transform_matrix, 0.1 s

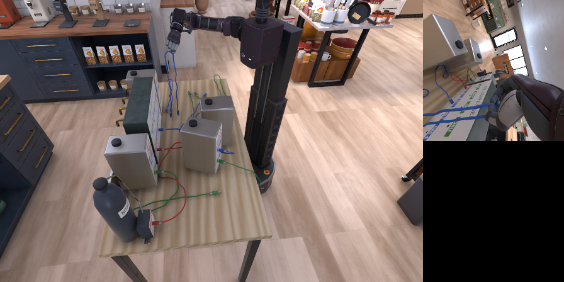R 506 -149 1293, 48 0 -88, 33 93 18, 0, tips 14 29 91, 16 42 92, 5 37 53, -8 37 47, -18 35 43. Base. Camera 933 955 1830, -36 -60 -71, -85 52 0
matrix: -0.814 0.333 0.476 0.506 0.379 0.925 0.001 -0.149 -0.440 0.182 -0.880 1.293; gripper: 0.000; thumb: 0.014 0.029 0.091; index: 0.016 0.042 0.092; middle: 0.005 0.037 0.053; ring: -0.008 0.037 0.047; little: -0.018 0.035 0.043
base: 0.000 0.000 0.000

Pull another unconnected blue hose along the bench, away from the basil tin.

matrix: -0.805 0.390 0.447 0.494 0.420 0.907 -0.035 -0.175 -0.419 0.159 -0.894 1.265; thumb: 0.015 0.036 0.088; index: 0.017 0.037 0.088; middle: 0.005 0.037 0.054
